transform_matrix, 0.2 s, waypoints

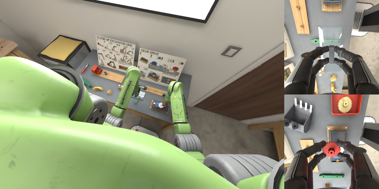R 422 -61 106, 1 1 -100, -100 -5 -1, 25, tips 19 -21 146, 18 20 146, -18 23 146, -18 -23 146. L 384 199 156, 0 0 -100, -100 -4 0, 7, tips 19 11 146, 18 -12 146, -18 -11 146, -18 12 145. Base. Camera 87 23 866, 39 16 -91, 38 -93 0
right matrix: 0.051 -0.999 0.014 0.422 -0.999 -0.051 0.006 -0.061 -0.005 -0.015 -1.000 0.106; gripper: 0.025; thumb: 0.019 -0.021 0.146; index: 0.018 0.020 0.146; middle: -0.018 0.023 0.146; ring: -0.018 -0.023 0.146
left matrix: 0.043 -0.999 -0.003 0.384 -0.999 -0.043 -0.002 0.199 0.001 0.003 -1.000 0.156; gripper: 0.007; thumb: 0.019 0.011 0.146; index: 0.018 -0.012 0.146; middle: -0.018 -0.011 0.146; ring: -0.018 0.012 0.145
base: 0.000 0.000 0.000

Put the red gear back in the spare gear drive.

right matrix: 0.052 -0.999 0.001 0.400 -0.999 -0.052 0.001 -0.069 -0.001 -0.002 -1.000 0.096; gripper: 0.010; thumb: 0.018 -0.014 0.143; index: 0.018 0.009 0.142; middle: -0.018 0.009 0.142; ring: -0.018 -0.009 0.142
left matrix: 0.043 -0.999 -0.003 0.384 -0.999 -0.043 -0.001 0.199 0.000 0.003 -1.000 0.157; gripper: 0.000; thumb: 0.019 -0.019 0.128; index: 0.019 0.031 0.113; middle: -0.017 0.031 0.117; ring: -0.017 -0.029 0.116
